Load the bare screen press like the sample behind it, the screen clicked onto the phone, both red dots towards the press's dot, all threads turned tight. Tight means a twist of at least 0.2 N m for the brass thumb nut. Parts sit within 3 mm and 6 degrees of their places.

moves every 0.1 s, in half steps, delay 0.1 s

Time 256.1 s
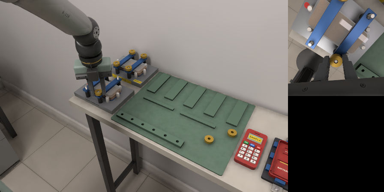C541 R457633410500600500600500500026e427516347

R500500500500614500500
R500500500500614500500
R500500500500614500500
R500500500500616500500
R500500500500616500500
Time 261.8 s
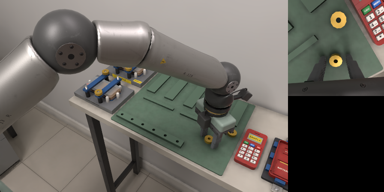C541 R543646366500600500542500409042e468546339

R500498500500500500463
hold
hold
hold
R500484500
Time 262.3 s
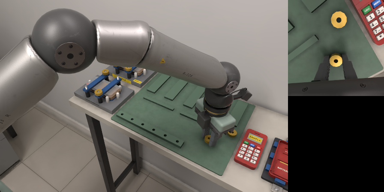C541 R543646366500600500542500409025e468545339

R495466503500498500500
R472452515500492500500
R443448530500486500500
R423456540499484498500
R413468547500482500500
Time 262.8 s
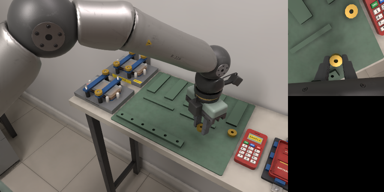C541 R535635371501600500549500413025e462538339

R410478549498480501500
R409482547498478501500
R407484549501478502500
R407486549501478502500
R406490551500478500500
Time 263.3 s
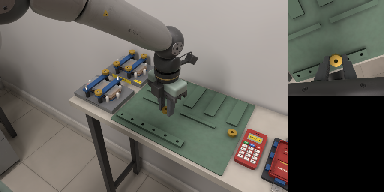C541 R510630384500600500565500424025e446525341

R406492551498480501500
R407492549500480500500e462478502
R407492549500478500500
R407492549501478502500
R406496551501480502500
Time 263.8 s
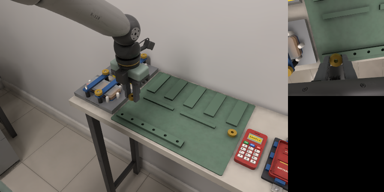C541 R484627397501600500579499439025e434518342

R408496550500480500500
R407496549498478501500
R409498547498478501500
R410500549501480502500
R415504546501482502500
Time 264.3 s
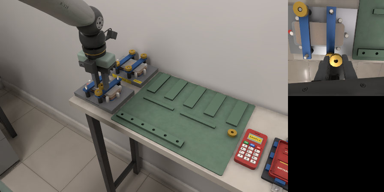C541 R458627411500600500590500456025e425515346

R426506537500484500500
R454510525500488500500
R478512513
R493508505
hold
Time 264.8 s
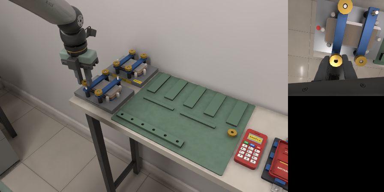C541 R444629418500600500594500466025e421515350

hold
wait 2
R499500498
R499504498
R500514500
R500520500500506500500
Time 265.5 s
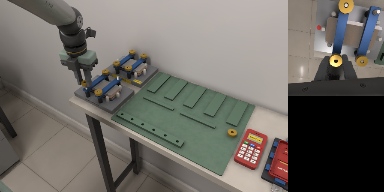C541 R444630418500600500594500466025e421515350

R500514500500544500500
R500504500500584500500
R498502501500602500500
R498502501500606500500
R498502501500606500500
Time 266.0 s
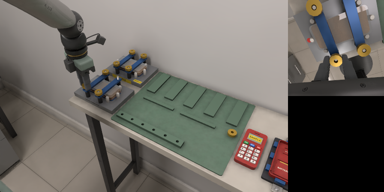C541 R444632418500600500556500417025e418516353

R500502500500606500500
R500502500500606500500
R500502500500606500500
R501500502500606500500
R501500502500606500500
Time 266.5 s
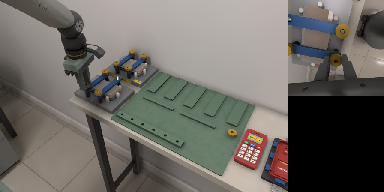C541 R444632418500600500459500409025e411516356

R500500500500606500500
R500500500500606500500
R500500500500606500500
R500500500500604500500e483504510
R500500500500604500500
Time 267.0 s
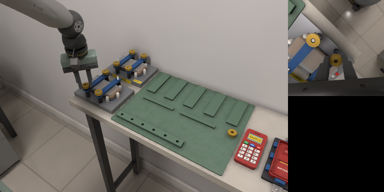C541 R444632418500600500401500486025e404517360

R502500499500598500511
R500500500500562500500
R500500500500522500500
hold
R500500500500492500500
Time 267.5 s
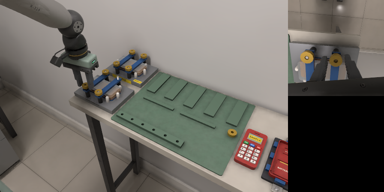C541 R444632418500600500409500542036e400518362

R500500500500450500500
R500500497500404500500
R499500498500384500500
R500500500500382500500
R500500500500384500500
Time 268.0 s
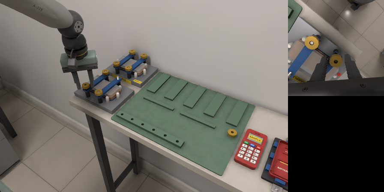C541 R444632418500600500404500473036e404517360

R500500500500382500500
R500500500500382500500
R500500500500382500500
R500500500500382500500
R500500500500382500500
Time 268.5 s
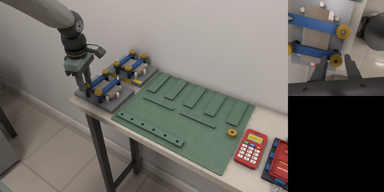C541 R444632418500600500483500401036e411516356

R500500500498384501500
R500500500498384501500
R500500500500382500500
R500500500500382500500
R500500500500382500500
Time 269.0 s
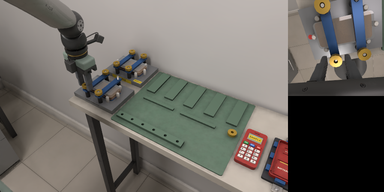C541 R444632418500600500581500442036e419516353

R500502500500382500500e534506486
R500502500500384500500
R500500500500384500500
R498498501500382500500
R500500500500382500500
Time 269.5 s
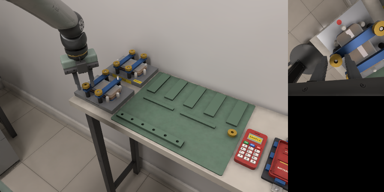C541 R444632418500600500588500548036e427517349

R502502499500384500500
R500500500500382500500
R500500500500382500500
R500500500500382500500
R500500500500382500500
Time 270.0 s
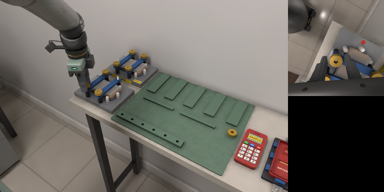C541 R444632418500600500495500600036e436520346

R500500500500384500500
R500500500500384500500e545522483
R500500500500390500464
R500502500500432500500
R500500500500478500500
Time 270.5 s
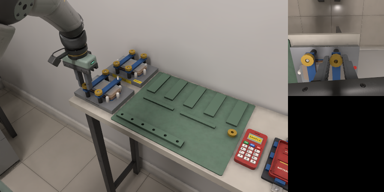C541 R444632418500600500411500545026e447525342

hold
R500500500500500500500
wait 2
R500502500500550500500
R500502500500600500500
R500502500500616500500
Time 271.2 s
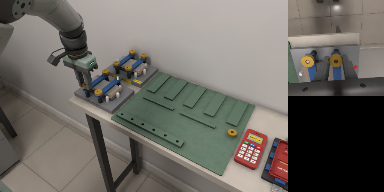C541 R444632418500600500423500564026e446525342

R500502500500618500500
R500502500500618500500
R500502500500618500500
R500502500500618500500
R500500500500618500500
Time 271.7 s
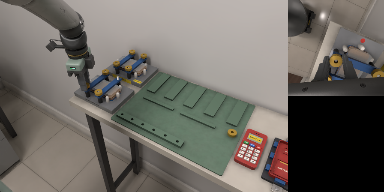C541 R444632418500600500524500597026e435520346

R500500500500618500500
R500500500500618500500
R500500500500618500500
R500500500500616500500
R500500500500618500500
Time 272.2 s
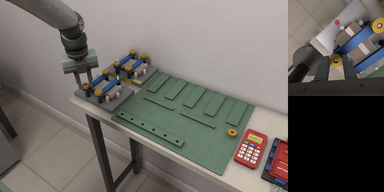C541 R444632418500600500598500520026e426517350

R500500500500618500500
R500500500500618500500
R500500500500618500500
R500500500500616500500
R500500500500616500500
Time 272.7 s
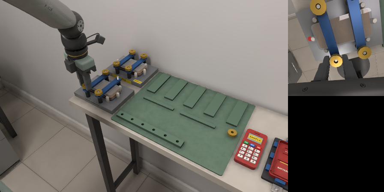C541 R444632418500600500561500421026e418516353

R500500500500618500500
R500500500500618500500e481500511
R500500500500618500500
R500500500500618500500
R500500500500618500500
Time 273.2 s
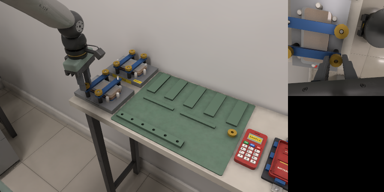C541 R444632418500600500455500411026e411516357

R500500500500618500500
R500500500500616500500
R500500500500616500500
R500500500500618500500
R500500500500610500510
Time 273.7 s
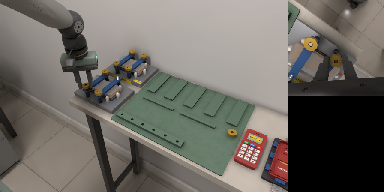C541 R444632418500600500400500501026e404517360

R500500500500568500500
R500500500500524500500
hold
R498502501500490500500
R500502500500448500500
